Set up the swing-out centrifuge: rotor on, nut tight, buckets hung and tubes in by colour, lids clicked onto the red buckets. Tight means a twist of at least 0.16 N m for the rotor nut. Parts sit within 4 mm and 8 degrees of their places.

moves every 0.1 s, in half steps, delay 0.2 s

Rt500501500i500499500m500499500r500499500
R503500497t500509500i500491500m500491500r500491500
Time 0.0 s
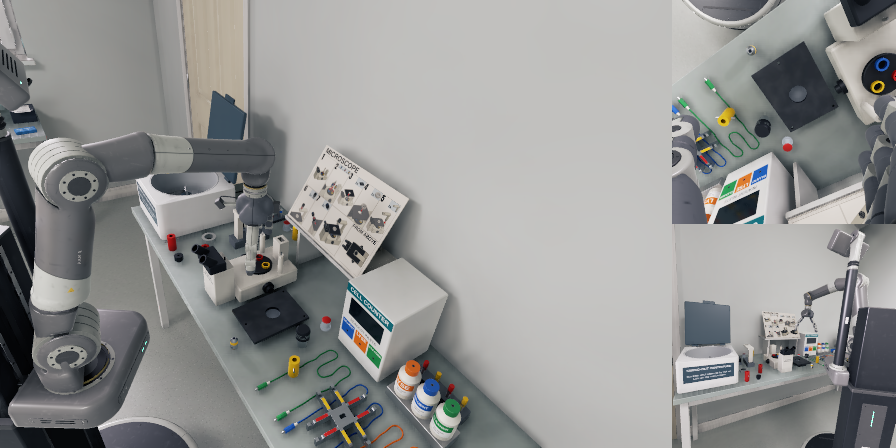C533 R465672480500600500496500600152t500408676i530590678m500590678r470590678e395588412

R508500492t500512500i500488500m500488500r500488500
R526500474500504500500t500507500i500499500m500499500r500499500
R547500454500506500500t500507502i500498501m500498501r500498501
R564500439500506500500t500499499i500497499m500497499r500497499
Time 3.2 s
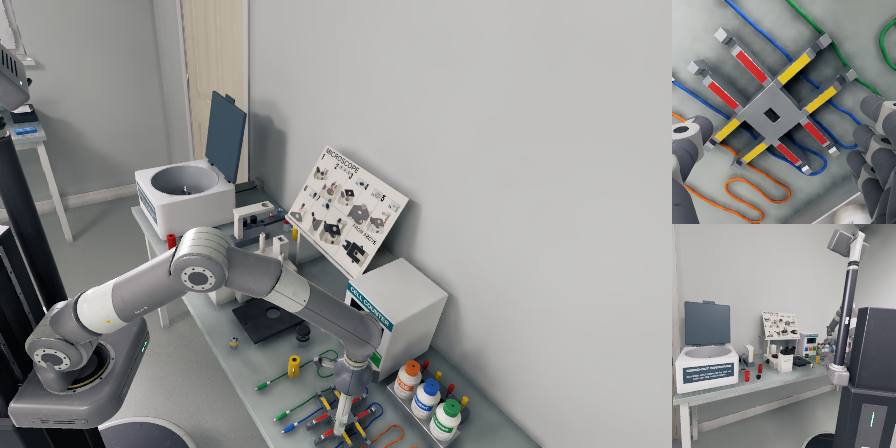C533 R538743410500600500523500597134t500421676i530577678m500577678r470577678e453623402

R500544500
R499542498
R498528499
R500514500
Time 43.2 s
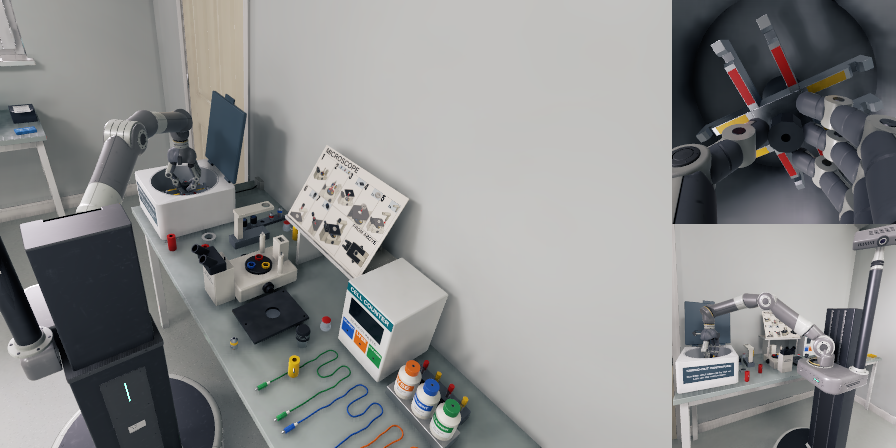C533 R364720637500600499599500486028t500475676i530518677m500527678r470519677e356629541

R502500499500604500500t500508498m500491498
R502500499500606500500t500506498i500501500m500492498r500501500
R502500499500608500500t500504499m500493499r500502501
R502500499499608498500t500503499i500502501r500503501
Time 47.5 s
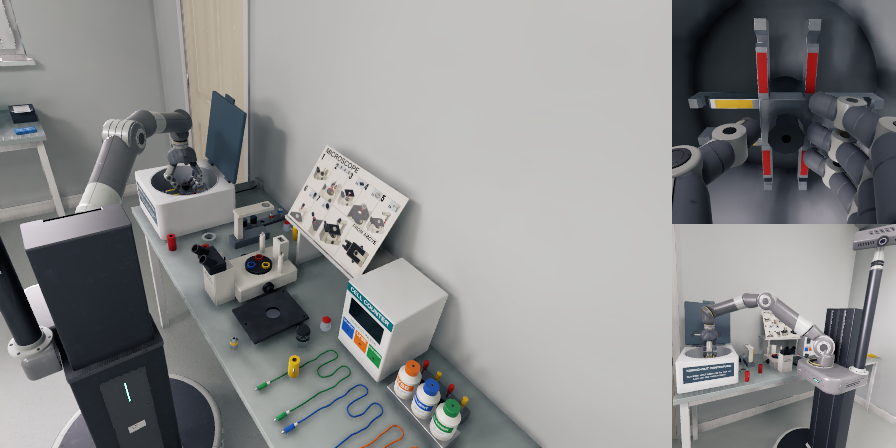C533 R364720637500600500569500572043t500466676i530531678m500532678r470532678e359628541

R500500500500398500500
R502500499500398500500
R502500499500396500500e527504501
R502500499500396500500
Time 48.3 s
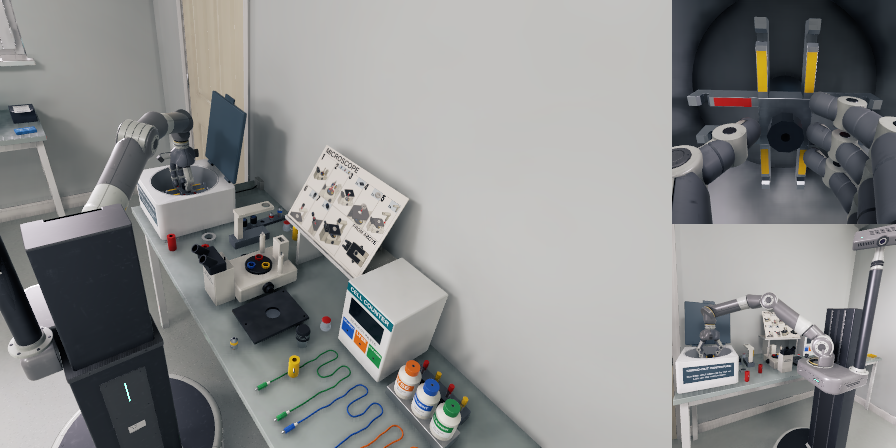C533 R364720637500600500427499569043t500466676i530531678m500532678r470532678e368629540

R501500502500400500500
R498500501500400500500
R500500500500402500500
R500500500500402500500
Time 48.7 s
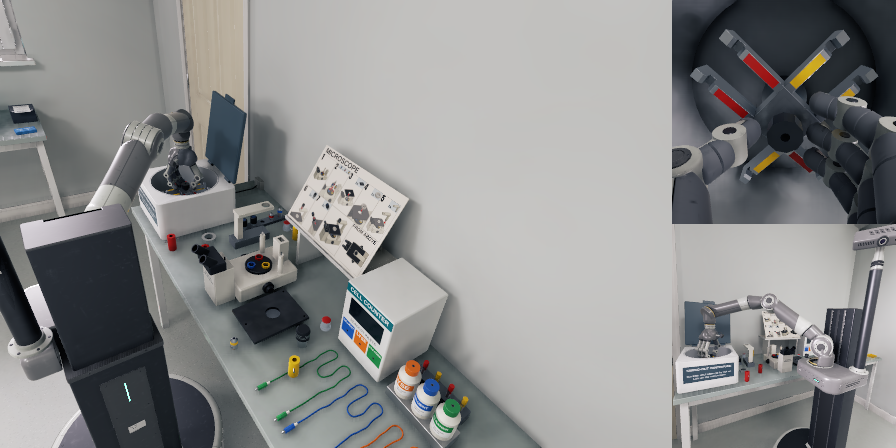C533 R364720637499600500401499490043t500466676i530531678m500532678r470532678e371630541

R501500502500400500500e519508501
R499500502500402500500
R498500501500426500500
R499500498500454500500
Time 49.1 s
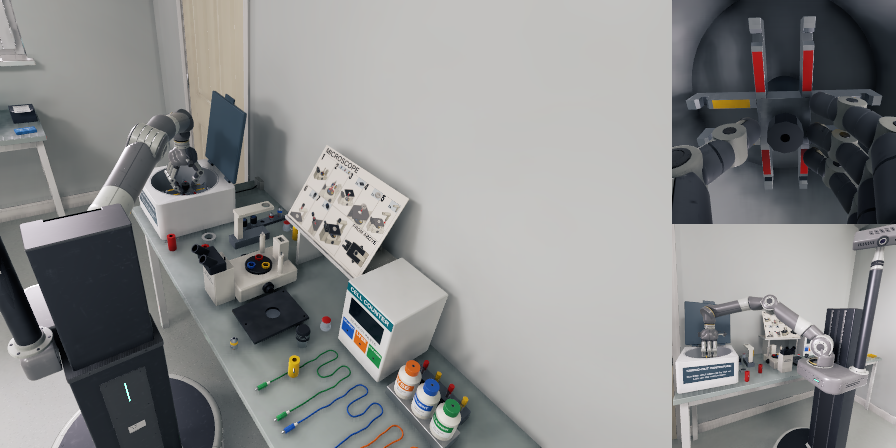C533 R364720638499600500428499431043t500466676i530531678m500532678r470532678e375632541

R500498500500468500500
R500500500500472500500e527516501
R498500501500482500500
hold
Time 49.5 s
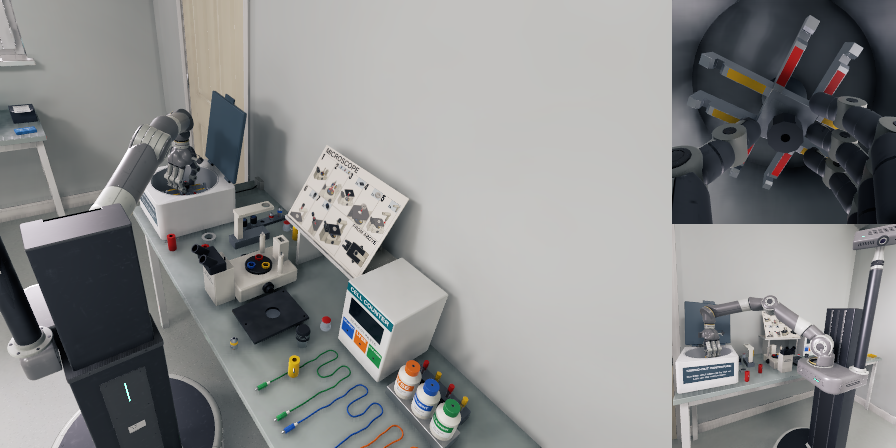C533 R364720638500600499458499409043t500466676i530531678m500532678r470532678e378634541

hold
hold
Rt500504500i500497500m500497500r500496500
Rt500505500i500496500m500495500r500494500
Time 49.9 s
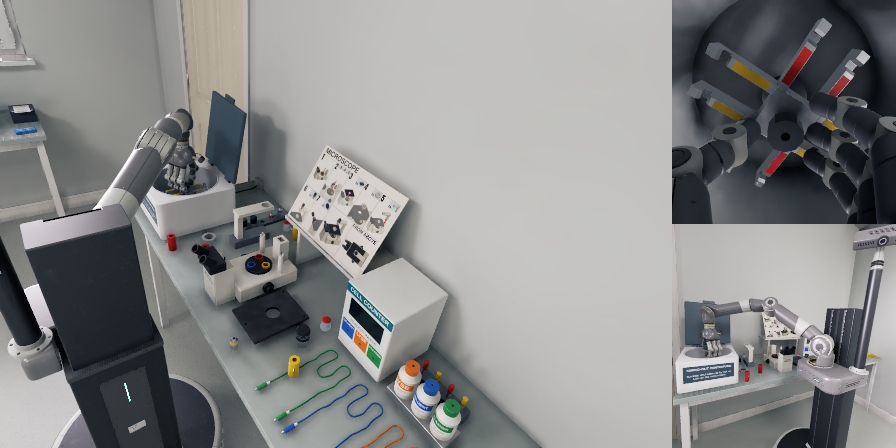C533 R364720638500600500463499407043t500466676i530531678m500532678r470532678e379634542

R500500500t500505500i500496500r500494500
Rt500505500i500496500m500495500r500494500
Rt500505500i500496500m500495500
Rt500504500i500496501m500501500
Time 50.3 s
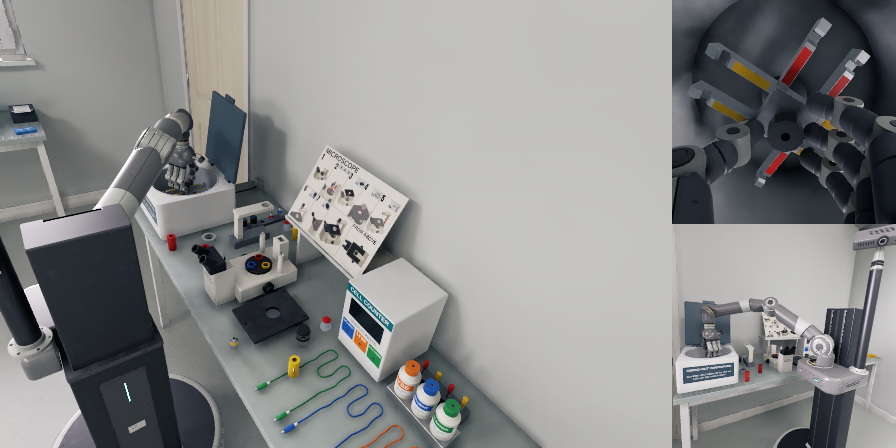C533 R364720638500600499462499407033t500471676i530527678m500528678r470525678e379634542

Rt500505498i500499500m500497499r500497499
Rt500513495i500496498m500493497r500494497
R500500500500502500500t500517493i500493497m500489497r500491497
R499500498500522500500t500515494i500495498r500494498
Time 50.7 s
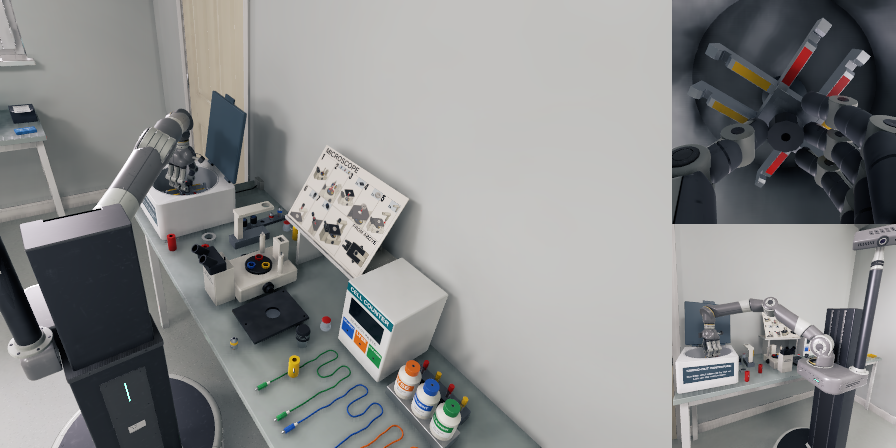C533 R364720638500600499462499407029t500475675i530523677m500527678r470521677e379634542

R499498498500546500500t500515495i500495499m500488497r500495499e501498498
R499498496500572500500t500514495m500487497
R499498496500590500500t500513496i500499500
R499498496500598500500t500511496m500488497r500500501
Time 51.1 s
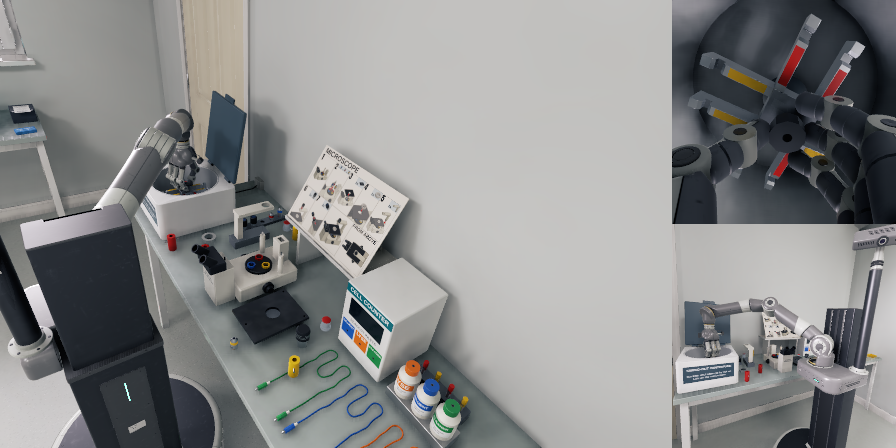C533 R365720638499600500435499424028t500477675i530517675m500528678r470514675e378634542

R497498497500600500500t500510497i500502501m500489498r500502501
R497498497500602500500t500507498i500503501m500491498r500503501
R497498497499602498500t500506498i500503501m500492498e491492496
R498500499499600498500t500505499i500503501m500493499r500503501
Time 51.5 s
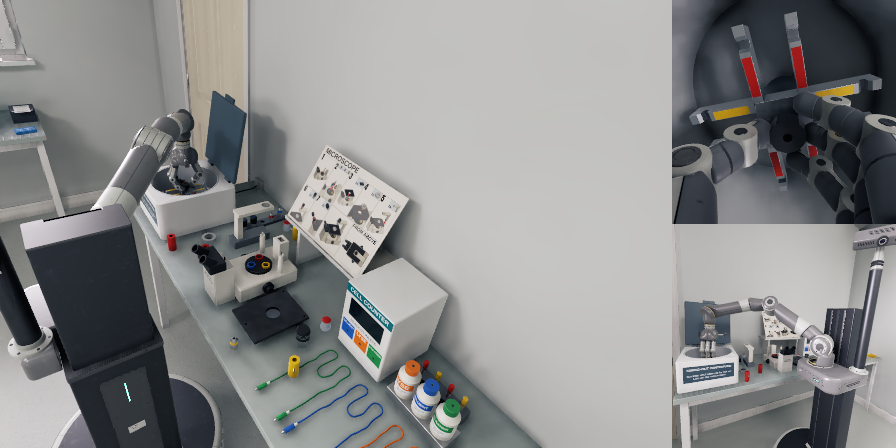C533 R365720638499600500402499480028t500476675i530517676m500528678r470514676e376632541

R498500499500598500500m500492499
R498500499500598500500t500505499
R498500499500600500500t500505498i500502500m500493498r500501500
R498500499500600500500t500504498m500495498r500502500
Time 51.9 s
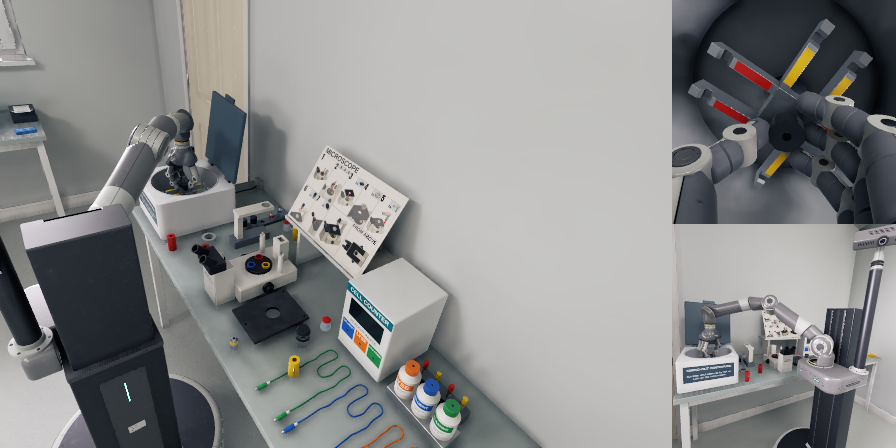C533 R365720637500600500415500553029t500475676i530520677m500527679r470517677e373631541

R498500499500600500500t500503499
R498500501500602500500t500505498m500494498r500501500
R498500501499602498500t500508498i500498500m500492498r500498500e485498500
R498500501499604498500t500511496i500497499m500491497r500496499
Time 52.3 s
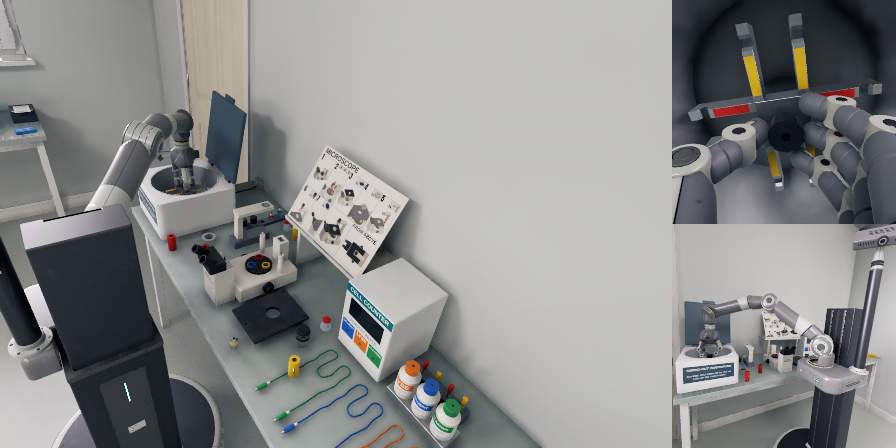C533 R364720637500600500475500597029t500475676i530522677m500527678r470519677e369629541

R498500501500604500500t500512496i500497499
R499500502502602499500t500511497m500490498
R501498502502604499500t500509497i500499500m500490498
R501498502500604500500t500508498m500491498r500500501
